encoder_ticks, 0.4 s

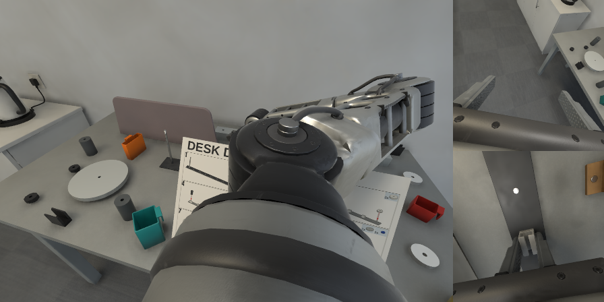R joints 90 133 -117 110 -100 65 -20, 98 -562 774, 0 0 -100, -1 -100 0, 23. L joints 151 70 -129 116 -75 55 14, 471 250 1127, 62 -36 -69, -50 -87 0, 110. Torso joints 363. Base. Head -75 38. Camera 62 -82 1249, 20 -76 -61, -97 -26 0
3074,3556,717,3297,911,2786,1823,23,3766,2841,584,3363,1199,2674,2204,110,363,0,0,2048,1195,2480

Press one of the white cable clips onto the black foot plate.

3109,3538,660,3265,894,2761,1821,13,3763,2831,584,3363,1197,2670,2211,110,364,0,0,2048,1195,2480
